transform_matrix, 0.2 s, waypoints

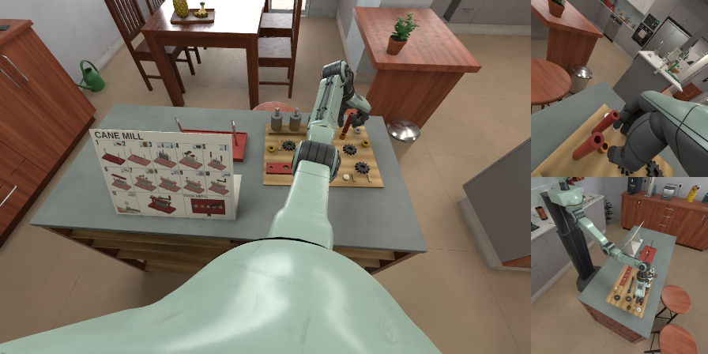R 841 -189 94, -1 0 -100, 31 -95 0, 33, tips 19 30 148, 30 82 150, 8 82 150, -14 48 79. Base. Head 11 56. Camera 100 14 716, 55 11 -83, 19 -98 0
matrix: 0.949 0.314 -0.010 0.841 0.314 -0.949 0.002 -0.189 -0.009 -0.005 -1.000 0.094; gripper: 0.033; thumb: 0.019 0.030 0.148; index: 0.030 0.082 0.150; middle: 0.008 0.082 0.150; ring: -0.014 0.048 0.079
base: 0.000 0.000 0.000
head: 0.191 0.976

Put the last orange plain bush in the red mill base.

matrix: 0.956 0.295 -0.001 0.842 0.295 -0.956 0.004 -0.190 0.000 -0.004 -1.000 0.072; ring: -0.014 0.049 0.079
